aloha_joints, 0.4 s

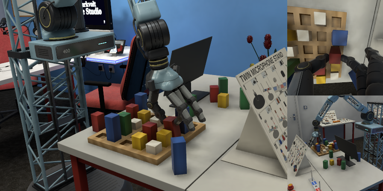R joints 1 47 -13 99 30 34 -39, 763 -90 892, 9 11 -99, 99 7 10, 29, tips 0 -28 175, 30 99 175, 0 25 177, -30 95 176. Torso joints 569. Camera 1394 -863 1302, -66 68 -31, 73 67 -7
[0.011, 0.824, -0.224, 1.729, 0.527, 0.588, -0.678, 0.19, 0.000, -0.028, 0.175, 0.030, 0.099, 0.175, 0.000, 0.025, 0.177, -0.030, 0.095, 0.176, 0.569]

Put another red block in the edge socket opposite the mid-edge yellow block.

[-0.089, 0.868, -0.316, 1.676, 0.468, 0.653, -0.574, 0.10, 0.000, -0.007, 0.167, 0.030, 0.098, 0.175, 0.000, -0.007, 0.163, -0.030, 0.094, 0.176, 0.569]
